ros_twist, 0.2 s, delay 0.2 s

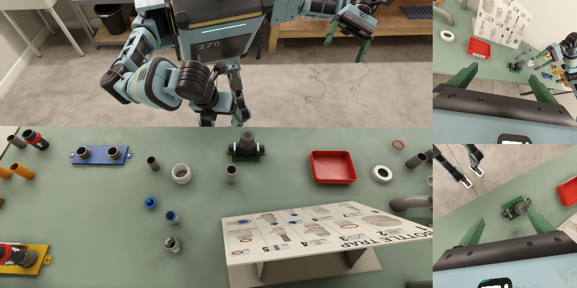R 545 -97 187, -16 36 -92, 52 82 24, 92. L 452 320 267, 68 -59 -44, -45 -80 39, 110. Base. Camera 979 -193 738, -53 8 -85, 23 97 -5

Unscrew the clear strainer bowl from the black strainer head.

right_twist: {linear: {x: 0.052, y: 0.073, z: -0.023}, angular: {x: -0.59, y: 0.09, z: -1.26}}
right_gripper: {position: 0.087}
left_twist: {linear: {x: 0.000, y: 0.000, z: 0.000}, angular: {x: 0.00, y: 0.00, z: 0.00}}
left_gripper: {position: 0.110}
cmd_vel: {linear: {x: 0.000, y: 0.000}, angular: {z: 0.00}}
